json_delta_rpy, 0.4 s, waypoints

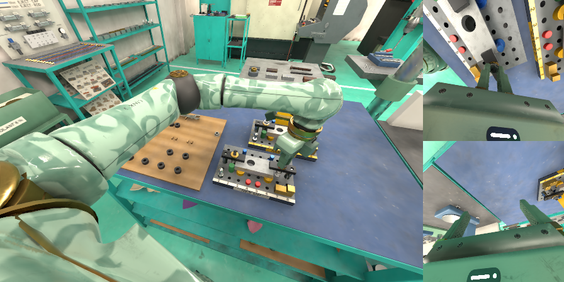R 533 -305 1059, 48 1 -87, 0 100 1, 110. L 511 10 948, 0 0 -100, 91 -41 0, 16. Base. Camera 156 43 1323, 59 38 -71, 54 -84 0

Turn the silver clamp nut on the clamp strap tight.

{"right": {"position": {"x": -0.3, "y": 0.5, "z": 0.3}}, "left": {"position": {"x": 0.0, "y": 0.7, "z": -0.6}, "rotation": {"roll": 0.1, "pitch": 0.0, "yaw": -52.7}, "grip": 0.00}, "base": {"forward": -0.1, "left": 0.0, "turn_left": 0.0}}
